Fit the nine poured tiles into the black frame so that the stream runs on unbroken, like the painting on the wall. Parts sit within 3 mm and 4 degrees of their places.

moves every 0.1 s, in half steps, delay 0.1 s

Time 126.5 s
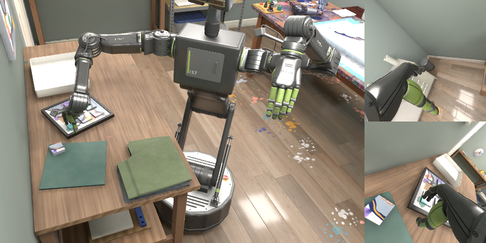C540 R388748528500600501437500578054t515512624i524581626m506581625r490541565l479540559e408674579 L576641448500600500529500596096t515512623i521394624m504394625r487393622l472396602e633638507

R466502424498504500500
R471502435498504502500
R477510450
R484514469500502502500
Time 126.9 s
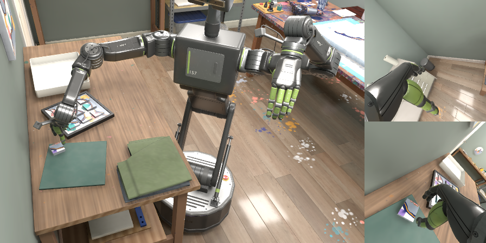C540 R380749511501600500440501580054t515512624i524581626m506581625r490540566l479540559e415675560 L576641448500600500529500596096t515512623i521394624m504394625r487393622l472396602e633638507

R490516482
R497510495
R500502500
hold
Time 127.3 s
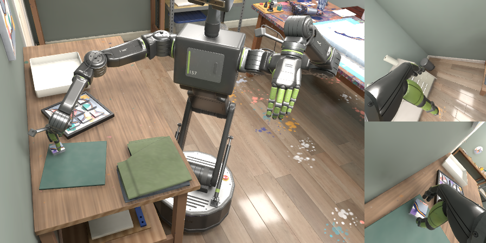C540 R377752506500600500441500581054t515512624i524581626m506581625r490540566l479540559e419679553 L576641448500600500529500596096t515512623i521394624m504394625r487393622l472396602e633638507

hold
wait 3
R499498504
hold
hold
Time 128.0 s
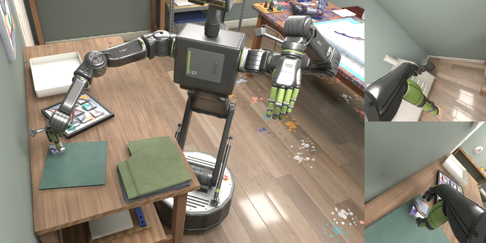C540 R377752506500600500441500581054t515512624i524581626m506581625r490540566l479540559e419679553 L576641448500600500529500596096t515512623i521394624m504394625r487393622l472396602e633638507

R502496502
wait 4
R502498502
hold
hold
R502504502t500498500i500502500m500502500
R504512503
R504518503498502500500
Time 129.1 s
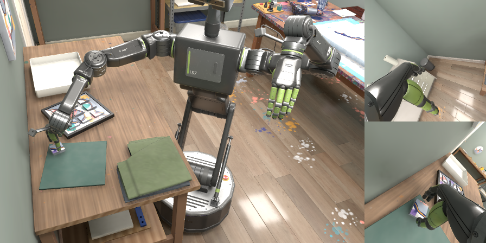C540 R377753506500600500441500581055t515512624i524582626m506582625r490540566l479540559e419679553 L576641448500600500529500596096t515512623i521394624m504394625r487393622l472396602e633638507

R502518502
R502516500500500500500
R502512500
hold
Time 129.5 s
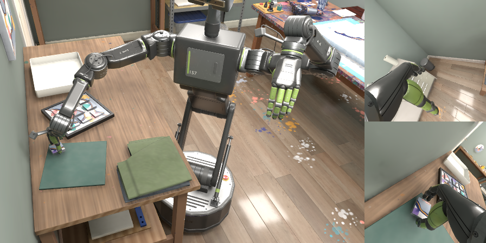C540 R377757506500600499441501581058t514510624i524583626m506583625r490540566l479540559e419682552 L576641448500600500529500596096t515512623i521394624m504394625r487393622l472396602e633638507

hold
hold
Rt501505500i500496500m500495500
hold
Rt500505500i500496500
